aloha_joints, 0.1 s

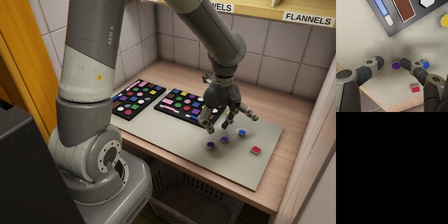R joints -4 18 -25 124 0 46 -6, 468 -131 68, 1 0 -100, 83 -56 1, 31, tips 0 -28 176, 30 121 160, 0 26 179, -30 125 157. Torso joints 728. Camera -145 -361 647, 64 45 -63, 55 -83 -4
[-0.076, 0.311, -0.429, 2.169, -0.007, 0.804, -0.101, 0.20, 0.000, -0.028, 0.176, 0.030, 0.121, 0.160, 0.000, 0.026, 0.179, -0.030, 0.125, 0.157, 0.728]

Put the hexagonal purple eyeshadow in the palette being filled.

[-0.023, 0.327, -0.431, 2.168, 0.007, 0.776, -0.169, 0.20, 0.000, -0.028, 0.176, 0.030, 0.126, 0.156, 0.000, 0.026, 0.179, -0.030, 0.125, 0.157, 0.728]
